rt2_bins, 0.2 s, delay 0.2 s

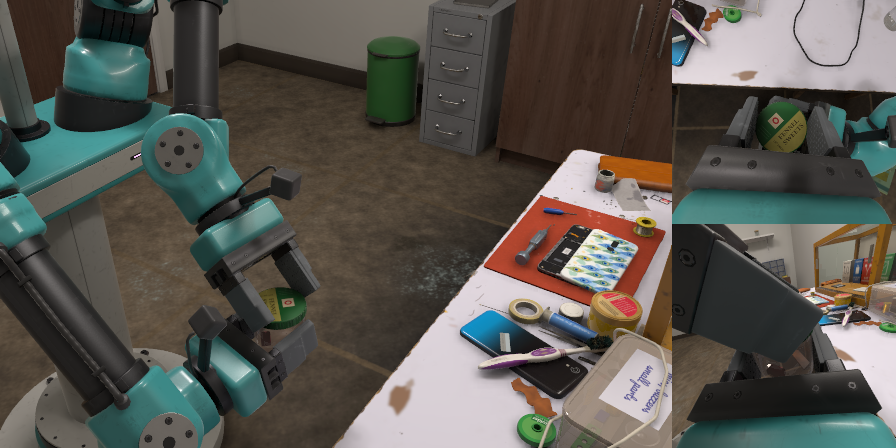R 716 -199 853, 23 96 17, 97 -23 0, 56. L 720 -209 895, 73 -10 -67, -14 -99 0, 60. Camera 1073 -654 1355, -45 71 -54, 84 54 0

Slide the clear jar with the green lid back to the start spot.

0 128 128 128 128 128 128 50 128 128 128 128 128 128 118
